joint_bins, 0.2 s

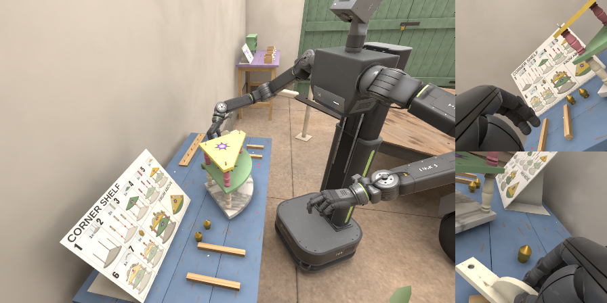R joints 30 42 -31 69 90 -53 -27, 563 -275 83, -10 40 -91, 91 41 8, 2, tips 15 31 104, 17 47 106, 4 44 105, -11 40 102, -23 41 92. L joints -60 69 28 119 -19 -5 83, 422 380 176, 48 -13 -87, -84 23 -50, 36, tips 13 -15 104, 20 -63 106, 5 -63 105, -8 -34 56, -18 -33 50. Torso joints 735. Base. Camera 814 753 729, -24 -80 -55, -95 31 -4

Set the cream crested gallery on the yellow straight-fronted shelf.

136 138 124 151 123 123 155 0 128 128 128 128 128 128 128 129 128 128 128 128 128 128 128 128 128 128 128 128 128 128 113 128 128 128 128 128 128 128 128 128 128 128 128 128 128 128 128 128 128 128
